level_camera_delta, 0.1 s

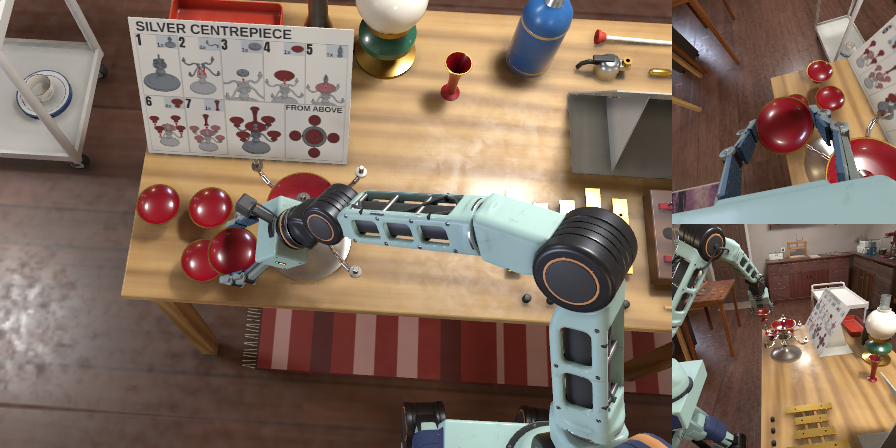R -167 1159 381, -60 79 6, 6 -3 100, 83. Base. Camera 1381, 0 94 35, 100 -1 0

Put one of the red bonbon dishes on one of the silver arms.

R506506501501500500490 B500500500
